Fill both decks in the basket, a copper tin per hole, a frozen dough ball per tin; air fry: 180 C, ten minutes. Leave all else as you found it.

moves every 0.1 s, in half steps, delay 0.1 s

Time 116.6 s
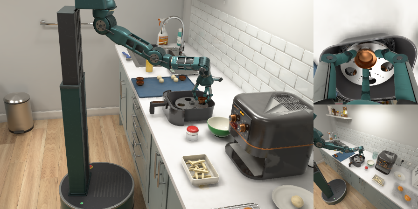C526 R577694678500600500456500410050t500467652i528516652m471517652e506634682

R501522504
R501524504
R501520502
R500512500
hold
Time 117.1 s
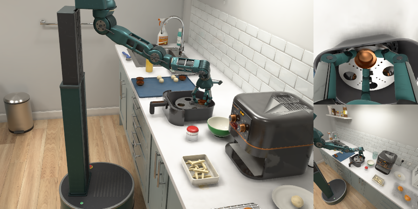C526 R577699679500600500456500410050t500467652i528516652m471517652e507633682

R500502500
hold
Rt500509497i489493496m512492496
Rt500503499i496498499m504497499
Rt500499500i501500500m499500500
Rt500499500i501501500
Rt500498500i502501500m499501500
Rt500498500i502501500m498501500
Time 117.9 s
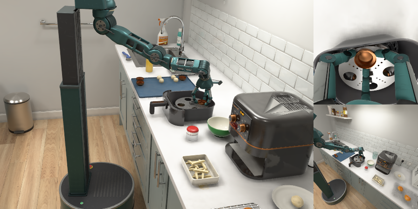C526 R577699679500600500456500410053t500464652i529517652m469518652e507633682

Rt500497500i503502500m497502500
hold
Rt500498500i504502501m497502500
Rt500498500m496502500
Ri503502501
Rt500501500
R500498500m496502501
R496476506
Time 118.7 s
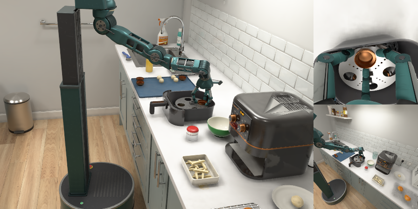C526 R577699679500600500455500410059t500461652i532519652m467519651e507633682

R487454513
R469452534500498500500m499500500
R451462555500496500500t500499500m501499500
R438476572500496500500
R430484581500494500500
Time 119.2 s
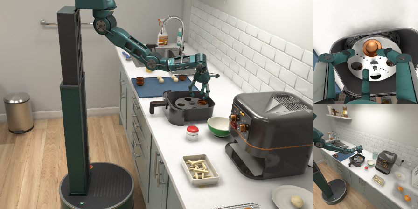C526 R571690685500600500457500410062t500462652i534520652m464521652e501645686

R425490584501494502500
R424494587501494502500
R424498587501494502500
R424500587501494502500
R426500586501494502500
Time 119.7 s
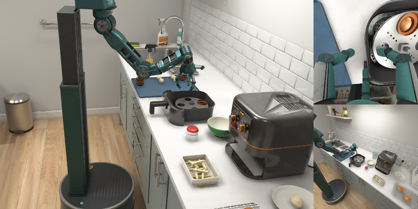C526 R550687709501600500462500408062t500461652i534520652m465520652e486665700

R426502586501494502500
R426502586501494502500
R426500586501494502500
R426500586501494502500
R426500586501494502500
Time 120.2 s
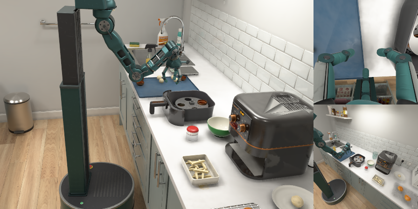C526 R530687732500600499467500406062t500461652i534520652m465520652e473673711

R426502586
R425504584502496499500
R423506585502494499500
R425506584501494502500
R425508584501494502500
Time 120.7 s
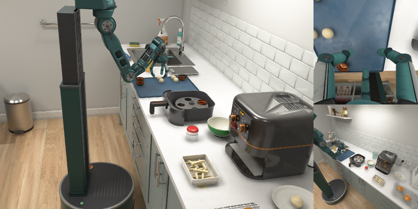C526 R510688755501600500472500404062t500461652i534520652m465520652e462677720

R426510586501494502500
R427516584502494499500
R427520584502494499500
R428530581501494502500
R431540578501494502500
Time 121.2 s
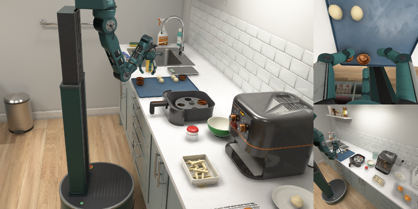C526 R491692778500600500477500403062t500461652i534520652m465520652e451679727

R445550563
R465554539502498499500
R483542518
R496520506
R500504500
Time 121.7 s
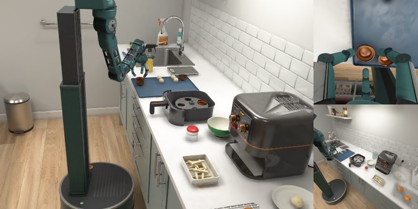C526 R480704790500600500479500402062t500461652i534520652m465520652e445680726

hold
hold
R499512498
R499526496
R499532498
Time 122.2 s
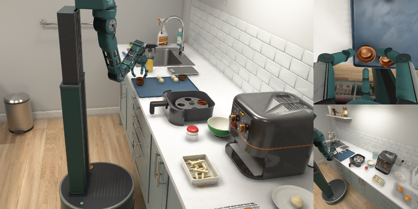C526 R480706790500600500479500402062t500461652i534520652m465520652e444681724

R500528500
R500518500
hold
hold
hold
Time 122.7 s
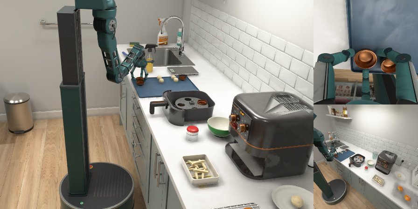C526 R480711790500600500479500402062t500461652i534520652m465520652e443682723

Rt500504500i496498500m504498500
hold
Ri496498500m504498500
Rt500501500i499500500m501500500
Rt500505499i493496498m507496498
Rt500501500i498499500m501499500
Rt500505499i493496498m507496498
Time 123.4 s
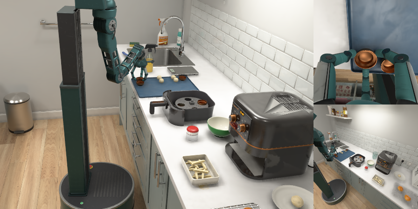C526 R480711789500600500479500402052t500466652i529517652m470517652e443682723

Rt500512496i484490494m516491494
Rt500520493i474485488m526485488
Rt500518494i477487490m523487490
Rt500516495i479488491m521488492
R500498500t500514495i481489492m518489493
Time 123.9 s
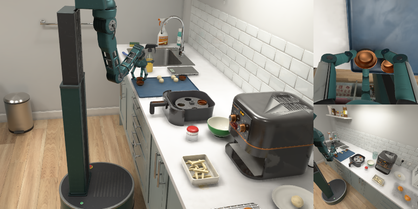C526 R480711789500600500479500402048t500467652i528516652m472516651e443682723

Rt500513496i483490493m517490494
Rt500512496i484491494m515491494
R501484497t500511497i485491495m515491495
R503458495t500510497i486492495m514492495
R511434484500504500500
R527420461500512500500i487492495m513492495
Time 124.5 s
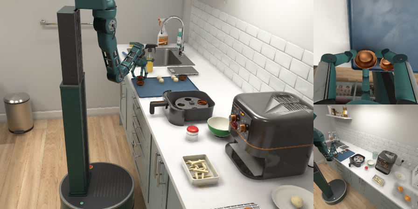C526 R480705789500600500479500402049t500467652i528516652m471516652e445681725

R542424437500518500500t500510497m512492495
R552440421498522501500t500509497i487492495
R557456411498526501500
R560466408498528501500
R561474406498528501500
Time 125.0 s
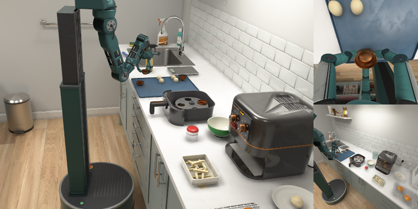C526 R492689770500600500461500408049t500467652i528516652m471516652e453679723

R563480405498528501500
R563486405500526500500
R562490403500528500500t500510497i486492495m513492496
R562492403497528499500
R563494405497528499500
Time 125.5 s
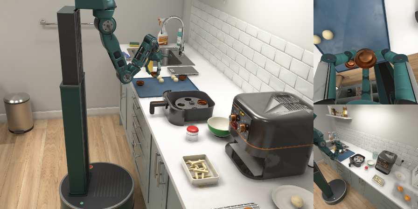C526 R509684745499600501439501421049t500467652i528516652m471517652e461678715

R563496405498528501500
R563498405498528501500
R563498405497528499500i488492495m512492495
R563500405499528498500
R563500405499526498500t500509497
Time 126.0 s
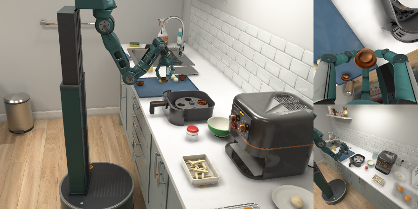C526 R525683719499600500421500439049t500467652i528516652m471517652e470675705

R562500403497526499500i488492495m512492496
R563500405497528499500t500510497i487492495m512492495
R563500405499528498500i487491495m513491495
R563500405499528498500t500511497i486491495m513491495
R563500405499528498500i486491495m513491495
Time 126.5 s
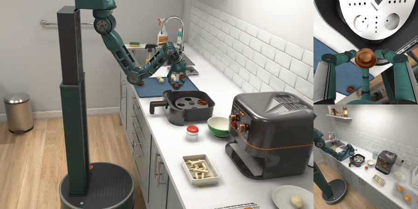C526 R540684696500600501409500458049t500467652i528516652m471516652e477671697

R563504405498528501500i487491495m513491495
R563508405498528501500t500510497i487491495m513491495
R562514407499528498500i487492495m512492496
R560524410499526496500
R551536426499522498500i488492496m512492496
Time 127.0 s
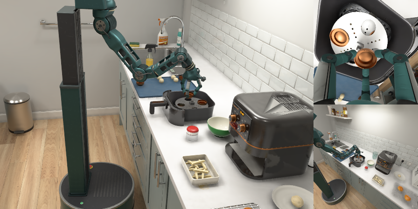C526 R558686668499600501401499486049t500467652i528516652m471517652e488660684

R534546451497516499500t500509497i488492496m512492496
R517540475i488492496m512492496
R506520494i488492496m511492496
R503504501499500498500i488492496m511492496
Ri488492496m511492496
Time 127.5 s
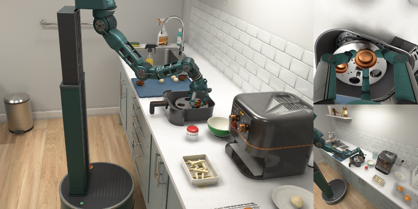C526 R565694658499600500400499495049t500467652i528516652m471517652e489657681

Ri488492496m511492496
Ri488492495m511492496
R501502502i488492495m511492496
R499510504i488492496m511492496
R499518504i488492496m512492496
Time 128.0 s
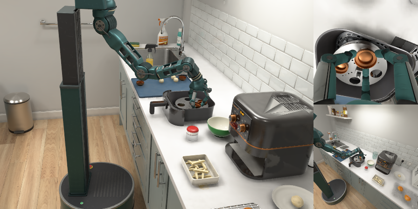C526 R565694658500600500400500495049t500467652i528516652m471517652e489658682

R501522502t500510497i488491495m512491495
R500522500i488491495m512491495
R500514500i488491495m512491495
Ri488491496m512491496
Ri488491496m512491496
